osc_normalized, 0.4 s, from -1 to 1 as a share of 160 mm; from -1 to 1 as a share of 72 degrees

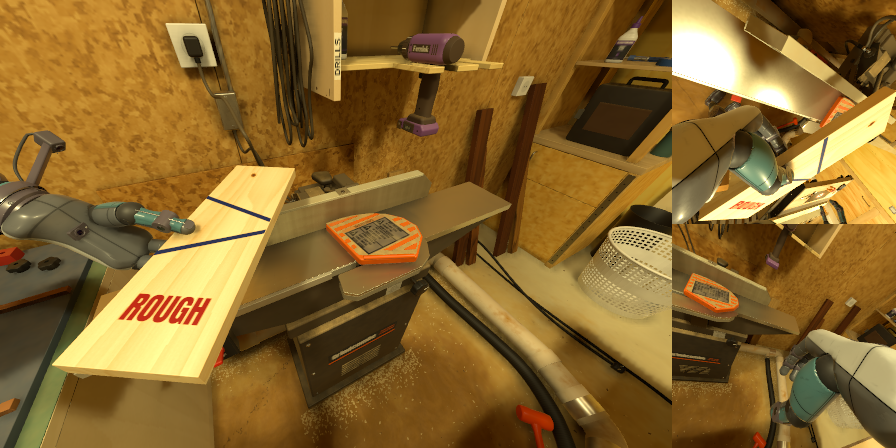R 367 -502 1035, 0 -1 -100, 100 0 0, 50, tips 21 23 154, 30 93 155, 6 94 154. L 492 212 1040, -4 -100 6, -4 6 100, 13, tips 22 -41 153, 29 -75 154, 5 -74 153. Base. Head 0 40. Camera 257 0 1260, 77 0 -64, 0 -100 0

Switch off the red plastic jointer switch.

[0.000, 0.000, 0.000, 0.000, 0.000, 0.000, 0.15, 0.000, 0.000, 0.000, 0.000, 0.000, 0.000, 0.000, 0.000, 0.000, -0.013, -0.009, -0.013, -0.037, 0.020, 0.024, 0.99, 0.000, 0.000, 0.000, 0.000, 0.000, 0.000, 0.000, 0.000, 0.000, 0.000, 0.000, 0.000, 0.000, 0.000]
